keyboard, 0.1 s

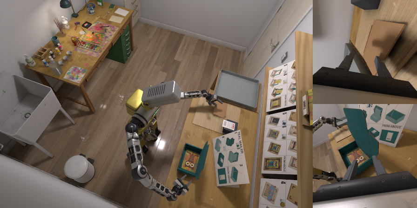R 324 1510 219, 67 45 59, 67 0 -75, 44. L 725 1613 956, 83 51 -22, -49 86 13, 60. Base. Camera 2499, 5 86 50, 100 -6 0

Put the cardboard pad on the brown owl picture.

L> a10 f1 w5 e1
